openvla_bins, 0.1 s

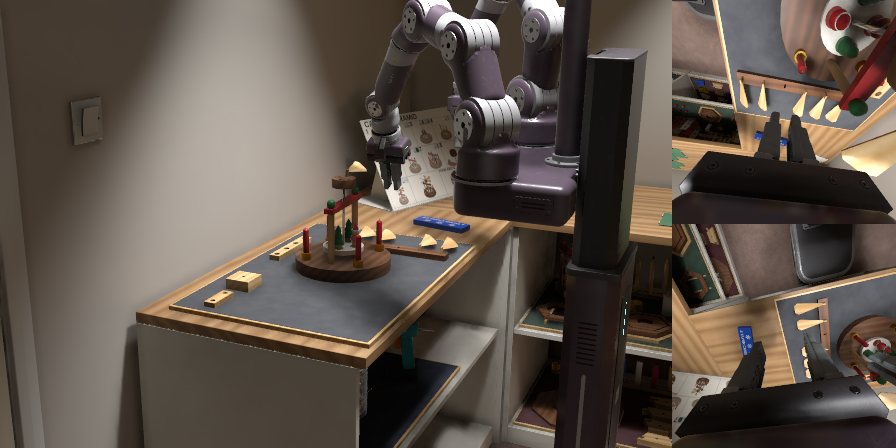R 331 -212 2282, 1 96 28, -46 25 -85, 55. L 140 -101 2194, 14 82 56, -90 -13 41, 15. Base. Camera 728, 0 -96 -28

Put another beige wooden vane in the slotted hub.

128 128 128 128 128 128 148 141 142 138 128 128 128 40 128 128 128
